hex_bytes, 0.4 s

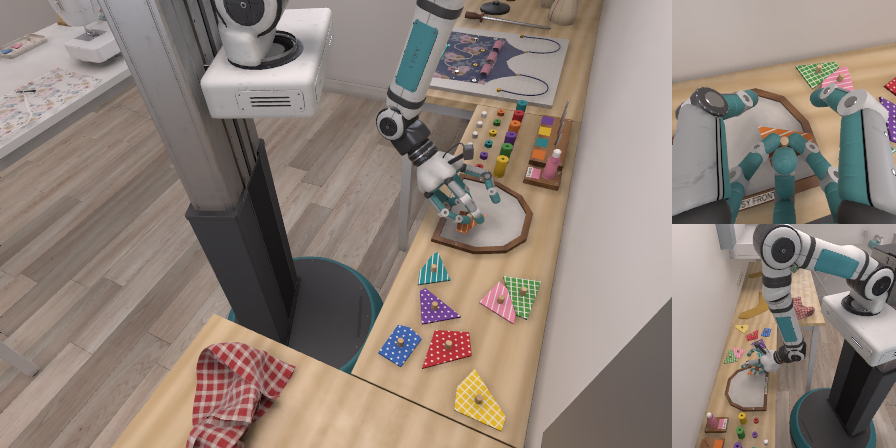R 236 652 613, 58 63 -51, -78 62 -11, 46, tips 0 -59 146, 57 -18 147, 8 10 146, 13 -17 93, -12 -4 146. Base. Camera 714, -6 73 68, 100 8 0

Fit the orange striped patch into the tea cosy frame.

82D8557CCA8B48E49FBBF800800800800800800800800800800800800800800800800800800
